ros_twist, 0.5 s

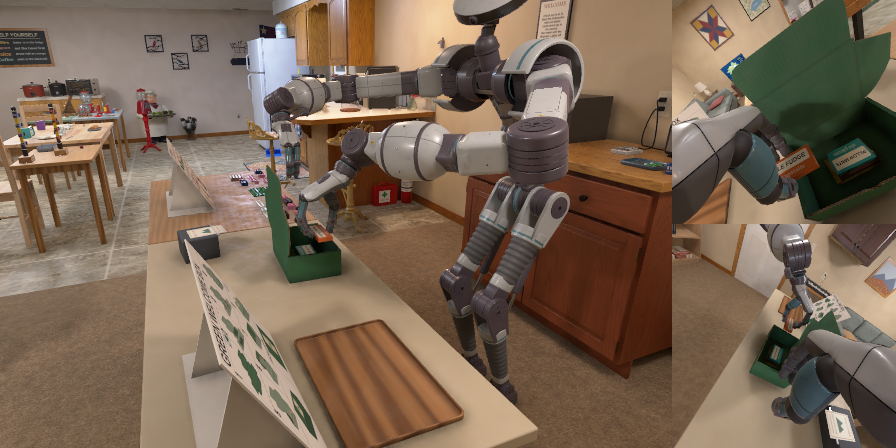R 711 -230 237, 0 0 -100, 16 99 0, 34, tips 22 31 153, 29 86 154, 6 86 155. L 749 122 151, 3 0 -100, -100 3 -3, 37, tips 21 -24 153, 30 -81 154, 5 -82 154. Base. Camera 1126 1207 586, -35 -87 -35, -93 38 -2

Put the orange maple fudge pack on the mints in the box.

right_twist: {linear: {x: 0.000, y: 0.000, z: 0.000}, angular: {x: 0.00, y: 0.00, z: 0.00}}
right_gripper: {position: 0.034}
right_thumb: {thumb_x: 0.000, thumb_y: 0.000, thumb_z: 0.000}
right_index: {index_x: 0.000, index_y: 0.000, index_z: 0.000}
right_middle: {middle_x: 0.000, middle_y: 0.000, middle_z: 0.000}
left_twist: {linear: {x: 0.013, y: -0.192, z: -0.041}, angular: {x: 0.00, y: 0.00, z: -0.06}}
left_gripper: {position: 0.022}
left_thumb: {thumb_x: 0.000, thumb_y: 0.000, thumb_z: 0.000}
left_index: {index_x: 0.000, index_y: 0.000, index_z: 0.000}
left_middle: {middle_x: 0.000, middle_y: 0.000, middle_z: 0.000}
cmd_vel: {linear: {x: 0.000, y: 0.000}, angular: {z: 0.000}}
